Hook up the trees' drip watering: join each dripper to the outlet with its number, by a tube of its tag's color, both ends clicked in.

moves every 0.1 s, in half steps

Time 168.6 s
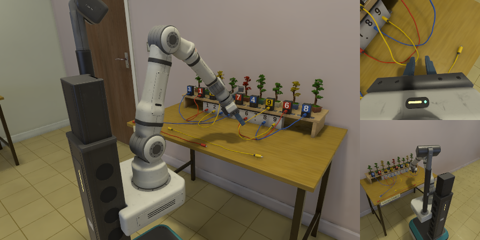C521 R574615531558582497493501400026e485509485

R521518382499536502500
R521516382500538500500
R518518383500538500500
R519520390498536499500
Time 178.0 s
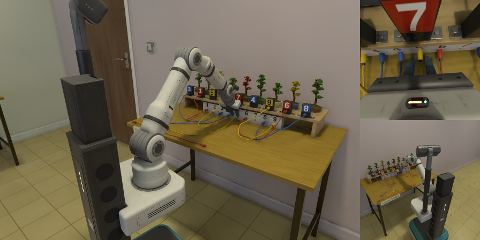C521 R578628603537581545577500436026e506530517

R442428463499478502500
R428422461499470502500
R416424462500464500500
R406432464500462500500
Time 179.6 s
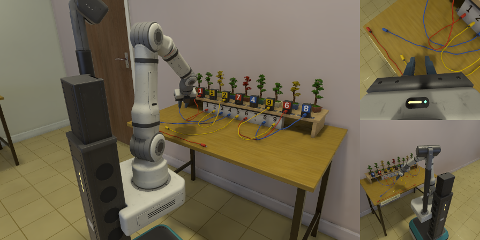C521 R496605580485582555596500527026e469506478

R390526492499460502500
R407546502500458500500
R434570514500462500500
R461582522499468502500
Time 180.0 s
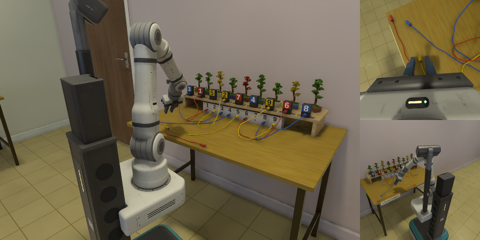C521 R477613580471582549585499552026e469507483

R483570519499478502500
R493546510500486500500
R497520501
hold
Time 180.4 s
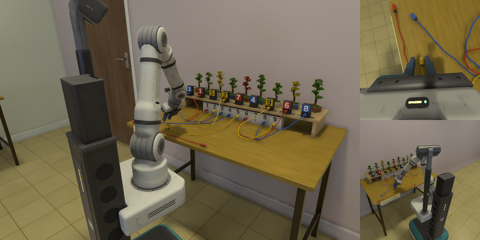C521 R474624583465582545579500562026e473509494

hold
hold
R502508501
R503518499
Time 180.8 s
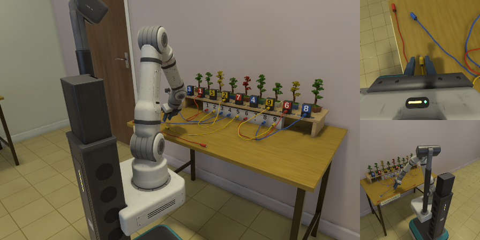C521 R475625583465582545579500562026e473510495

R504534500499500502500
R505544498
R504548500
R503542499
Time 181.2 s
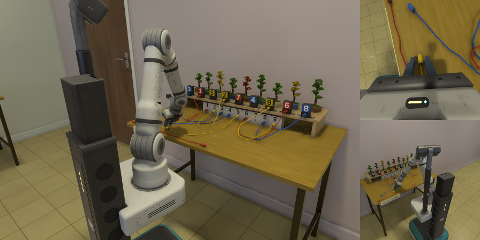C521 R476633582464582545579501562026e476512501

R502532501
R500522500
R500512500
hold
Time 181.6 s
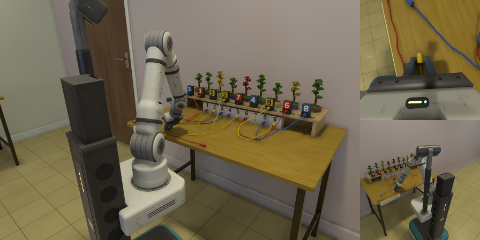C521 R476638582464582545579500562026e478514505

hold
R500500500500500500474
hold
hold
hold
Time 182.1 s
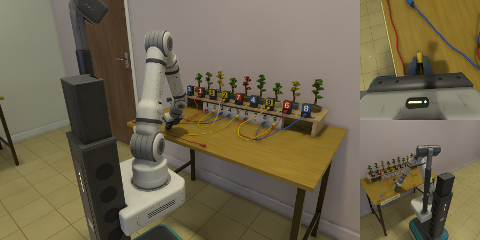C521 R476638582464582545579500561014e478514505

hold
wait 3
R500486500
R502470501500502500500
R510446507500510500500
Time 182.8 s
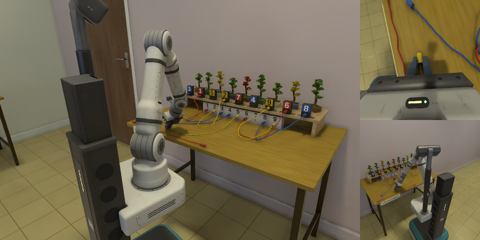C521 R476635582465582545579500561013e477513503

R523432517500520500500
R545436531500530500500
R560452542500536500500
R569464551500540500500
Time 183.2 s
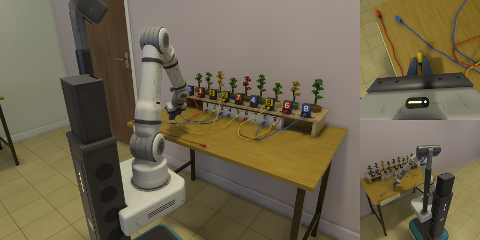C521 R484623588473582551589501546013e475510496

R569464551501542498500
R569464551501542498500
R570466549501540498500
R572466550500540500500
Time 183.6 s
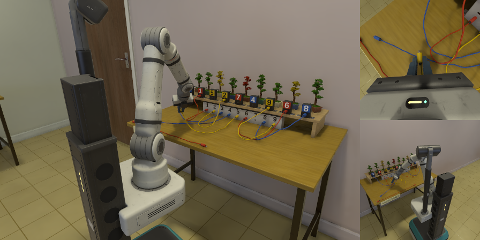C521 R498616598489582556598500519013e476511497

R570466549500542500500
R569466551500542500500
R569466551501542498500
R572466550501542498500
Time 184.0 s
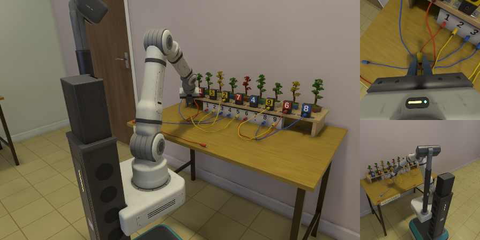C521 R512609608505582557600500491013e478513502

R570464549501542498500
R570468549500542500500
R570474549500542500500
R566486548501542498500
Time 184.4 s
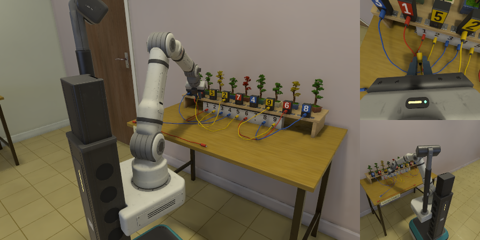C521 R525603619521582553593500463013e481516509

R562500548501542498500
R553520544503540499500
R545536536502536501500
R529538524500526500500
